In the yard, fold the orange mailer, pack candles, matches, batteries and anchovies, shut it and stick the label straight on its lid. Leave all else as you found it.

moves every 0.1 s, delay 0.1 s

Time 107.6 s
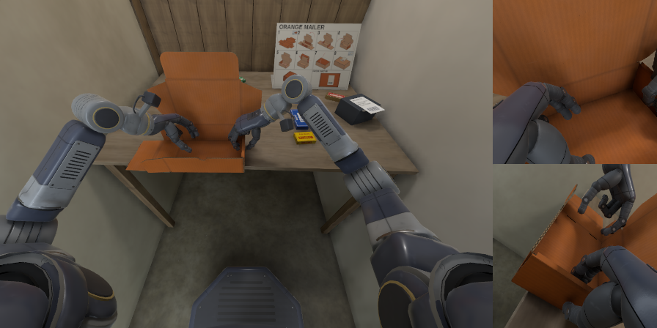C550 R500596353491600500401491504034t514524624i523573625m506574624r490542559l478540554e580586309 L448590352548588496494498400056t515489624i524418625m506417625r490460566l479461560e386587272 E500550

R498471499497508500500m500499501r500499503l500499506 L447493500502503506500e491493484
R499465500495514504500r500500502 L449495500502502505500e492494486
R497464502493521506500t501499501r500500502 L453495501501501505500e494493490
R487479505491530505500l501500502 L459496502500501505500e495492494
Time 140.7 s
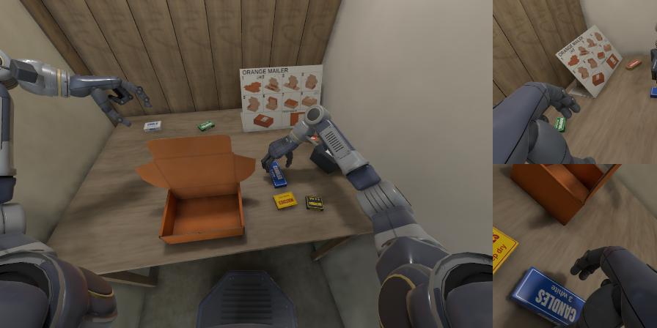C550 R534632356500600500402500478068t515504625i524586625m506588625r490540566l478539560e589597298 L423567356543590503447528420062t515492624i524415626m506415626r490460566l479461559e383576274 E500550

R501520499t500504500i500495500m500495500
R501516499t500504500i500495500m500495500
R501509499t500504500i500495500m500495500
Rt500504500i500495500m500495500
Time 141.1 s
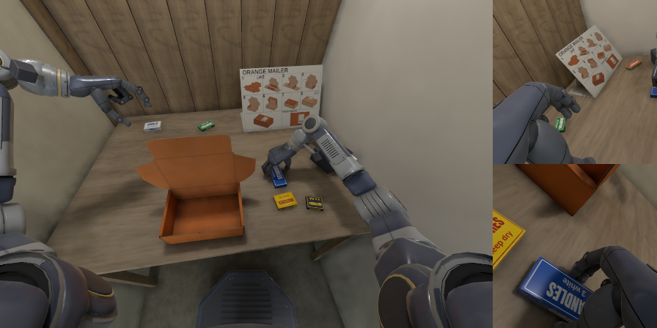C550 R534639356500600500402500478058t515508625i524580625m506582625r490540566l478539560e588600296 L423567356543590503447528420062t515492624i524415626m506415626r490460566l479461559e383576274 E500550

Rt500504500i500501500m500495500
Rt500504500i500502500m500495500
Rt500504500m500495500
Rt500504500m500499500
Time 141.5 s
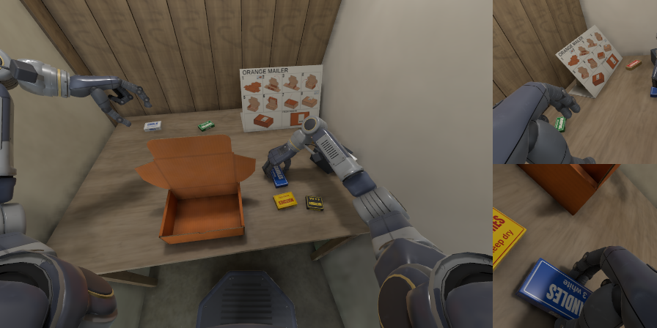C550 R534639356500600500402500478052t515512625i524581625m506577626r490540566l479539560e588600296 L423567356543590503447528420062t515492624i524415626m506415626r490460566l479461559e383576274 E500550

Ri500498500m500498499
Rt500508499i500495500m500496499r500501498l500500498
Rt500511498i500494499m500494498r500500497l501500497
Rt500510499r500500497
